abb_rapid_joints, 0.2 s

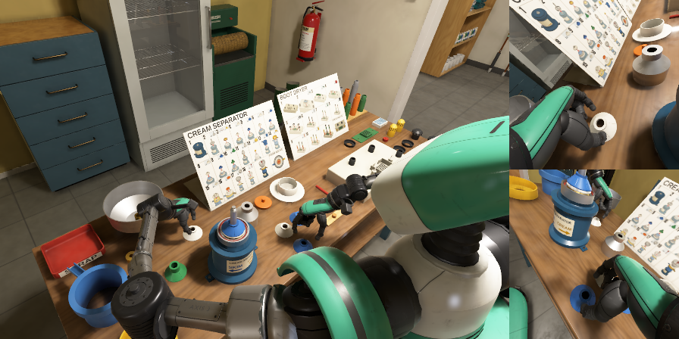R joints 101 47 -118 115 78 -25 26, 434 -27 800, -20 17 -96, 64 76 0, 37, tips 16 11 124, 15 83 125, 6 43 74, -10 40 66, -22 39 59. L joints 64 58 -66 72 103 -47 -22, 606 310 781, -11 -24 -96, -90 43 0, 28, tips 15 -17 125, 15 -77 125, 6 -43 74, -10 -40 66, -22 -39 60. Torso joints 219. Camera -80 401 1586, 70 -31 -64, -36 -93 6
T_ROB_R: MoveAbsJ [101.0,47.1,-118.0,114.5,78.2,-25.4,25.5], vmax, fine, tool0;
T_ROB_R: g_MoveTo 37.0;
T_ROB_R: Set_thumb [15.5,11.0,124.3];
T_ROB_R: Set_index [14.9,82.6,125.0];
T_ROB_R: Set_middle [5.7,43.4,74.4];
T_ROB_R: Set_ring [-9.7,39.9,66.0];
T_ROB_R: Set_little [-21.7,38.9,59.3];
T_ROB_L: MoveAbsJ [64.1,57.7,-66.1,72.0,102.9,-46.7,-22.2], vmax, fine, tool0;
T_ROB_L: g_MoveTo 28.4;
T_ROB_L: Set_thumb [15.1,-16.6,124.6];
T_ROB_L: Set_index [15.4,-76.6,125.3];
T_ROB_L: Set_middle [6.1,-43.5,74.1];
T_ROB_L: Set_ring [-9.7,-40.0,66.4];
T_ROB_L: Set_little [-21.6,-38.8,60.0];
Set_torso [218.7];

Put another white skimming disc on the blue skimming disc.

T_ROB_R: MoveAbsJ [101.0,47.1,-118.0,114.6,78.2,-25.4,25.6], vmax, fine, tool0;
T_ROB_R: g_MoveTo 37.3;
T_ROB_R: Set_thumb [14.7,10.4,124.2];
T_ROB_R: Set_index [14.9,82.9,124.8];
T_ROB_R: Set_middle [5.7,43.4,74.6];
T_ROB_R: Set_ring [-9.8,39.8,66.0];
T_ROB_R: Set_little [-21.5,38.9,59.3];
T_ROB_L: MoveAbsJ [61.9,55.6,-65.6,68.9,103.6,-45.1,-25.1], vmax, fine, tool0;
T_ROB_L: g_MoveTo 13.3;
T_ROB_L: Set_thumb [15.1,-27.6,124.6];
T_ROB_L: Set_index [15.4,-64.5,125.3];
T_ROB_L: Set_middle [6.1,-43.5,74.2];
T_ROB_L: Set_little [-21.4,-38.8,60.0];
